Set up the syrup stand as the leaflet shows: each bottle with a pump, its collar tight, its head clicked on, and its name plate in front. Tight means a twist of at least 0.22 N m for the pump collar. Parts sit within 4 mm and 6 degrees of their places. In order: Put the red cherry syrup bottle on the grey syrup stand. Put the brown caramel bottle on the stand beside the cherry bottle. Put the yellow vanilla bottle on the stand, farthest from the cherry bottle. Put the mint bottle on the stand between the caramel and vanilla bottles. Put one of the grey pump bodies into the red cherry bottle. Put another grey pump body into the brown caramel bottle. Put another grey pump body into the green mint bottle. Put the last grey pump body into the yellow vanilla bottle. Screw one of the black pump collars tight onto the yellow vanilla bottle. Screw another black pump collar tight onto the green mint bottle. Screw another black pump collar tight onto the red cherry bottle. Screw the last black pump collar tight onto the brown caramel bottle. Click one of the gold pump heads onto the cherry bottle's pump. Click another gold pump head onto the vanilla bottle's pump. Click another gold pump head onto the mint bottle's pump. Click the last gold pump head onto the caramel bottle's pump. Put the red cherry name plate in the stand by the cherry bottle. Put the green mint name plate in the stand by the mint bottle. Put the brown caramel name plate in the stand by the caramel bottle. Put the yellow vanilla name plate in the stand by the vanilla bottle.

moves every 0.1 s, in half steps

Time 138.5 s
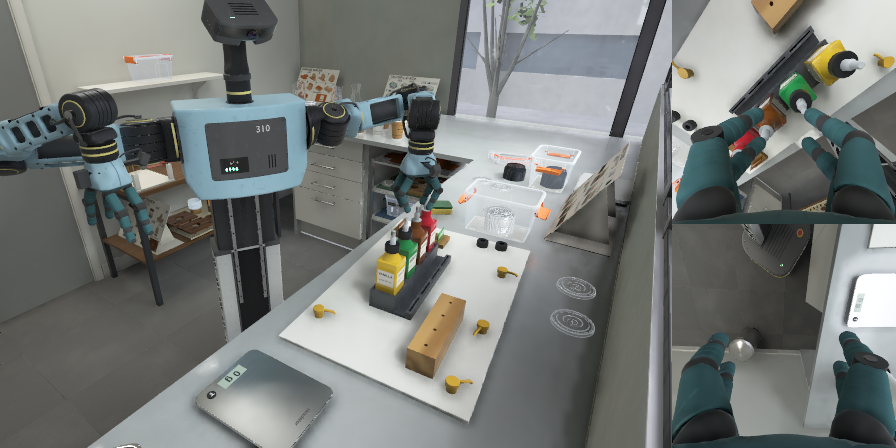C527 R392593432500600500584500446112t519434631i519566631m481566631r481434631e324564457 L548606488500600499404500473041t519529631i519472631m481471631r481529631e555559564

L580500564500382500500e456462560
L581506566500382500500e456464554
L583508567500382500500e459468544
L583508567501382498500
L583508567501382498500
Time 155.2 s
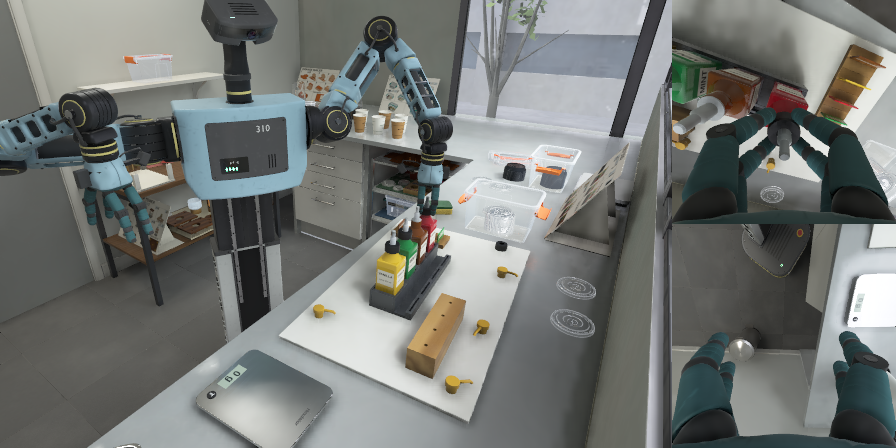C527 R392593432500600500584500446112t519434631i519566631m481566631r481434631e324564456 L563623517500600500521500598014t518515632i519484632m481484632r481516632e529516562

L499506502500506500500t500485491i500522488m500523487r500478488e508514515
L499506502500512500500t500478486i500533478m500535477r500467478e509520521
L498504501500548500500i500531480m500533479r500468480e513548551
L498502501500588500500t499477487i500535476m500536475r500465476e516570569
L499502502500616500500t499477486i500535474m500537473r500464474
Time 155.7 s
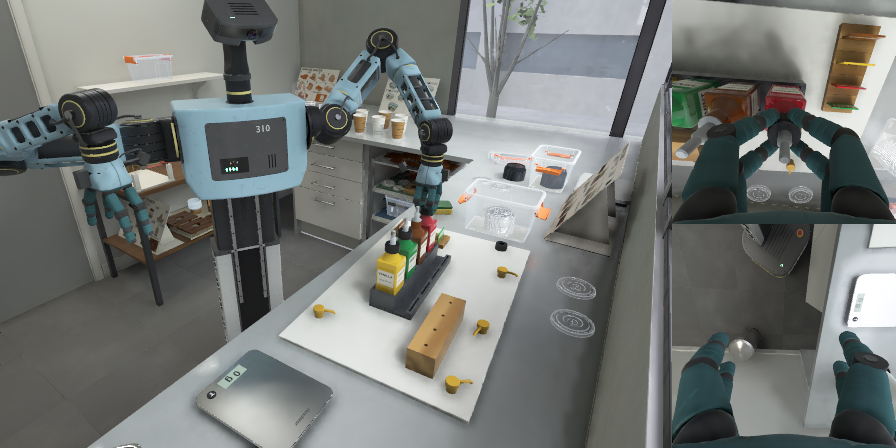C527 R392593432500600500584500446112t519434631i519566631m481566631r481434631e324564457 L563623517500600500546501589007t520511628i519488629m481487630r481513629e531524571

L499502502500626500500i500536474e513548537
L498502501501628498500r500464474
L498502501501628498500
L499502502501628498500
L499502502502628501500
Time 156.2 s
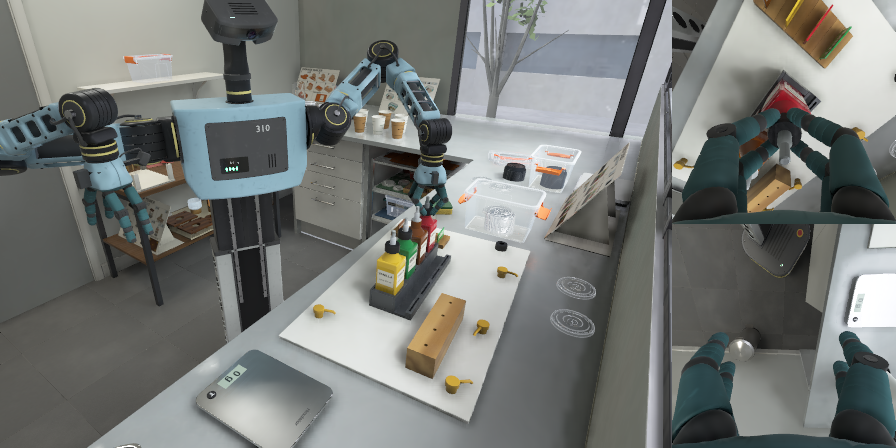C527 R392593432500600500584500446112t519434631i519566631m481566631r481434631e324564457 L563624517500600499600500500006t520510628i519488629m481488629r481513629e533531577

L499502502502628501500e506526514
L499502502500628500500
L499502502500628500500
L499502502501628498500
L500502500501628498500
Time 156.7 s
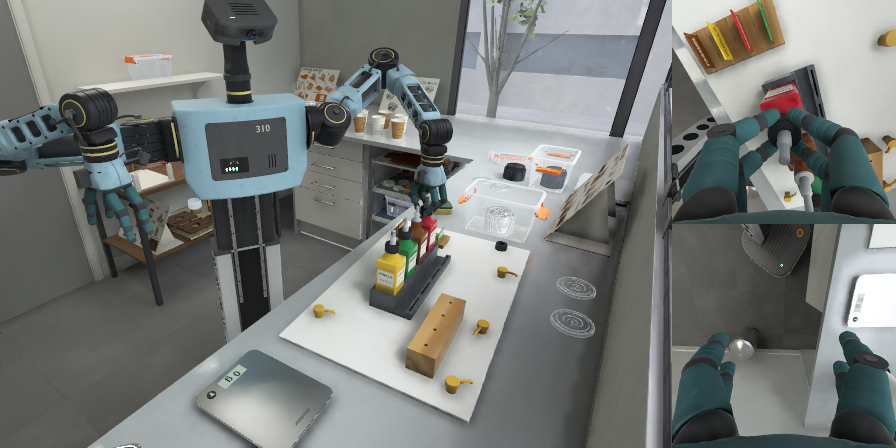C527 R392593432500600500584500446112t519434631i519566631m481566631r481434631e324564456 L563624517500600500555500416006t520510628i519488629m481488629r481513629e534536580

L498502499500628500500
L498502501498628499500e501518511
L499502502498628499500
L498502501498628499500
L498502499500628500500
